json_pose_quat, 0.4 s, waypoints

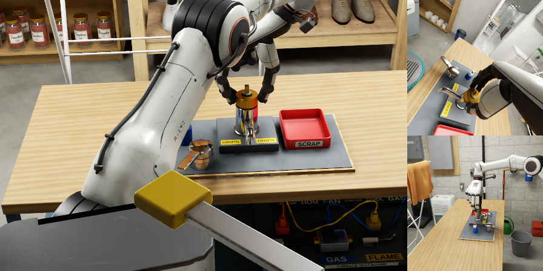R 596 -366 130, 0 1 -100, 34 94 1, 44, tips 22 32 177, 34 97 178, 9 97 178, -15 61 79, -31 60 72. Camera -642 7 858, 82 -18 -54, -24 -97 -3
{"arm": {"position": [0.596, -0.366, 0.130], "rotation": [0.002, -0.175, -0.985, -0.003], "gripper": 0.044, "thumb": [0.022, 0.032, 0.177], "index": [0.034, 0.097, 0.178], "middle": [0.009, 0.097, 0.178], "ring": [-0.015, 0.061, 0.079], "little": [-0.031, 0.060, 0.072]}}

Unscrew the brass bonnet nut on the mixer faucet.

{"arm": {"position": [0.596, -0.366, 0.129], "rotation": [0.002, -0.450, -0.893, -0.001], "gripper": 0.056, "thumb": [0.022, 0.027, 0.176], "index": [0.034, 0.104, 0.178], "middle": [0.009, 0.104, 0.178], "ring": [-0.015, 0.059, 0.085], "little": [-0.031, 0.057, 0.078]}}
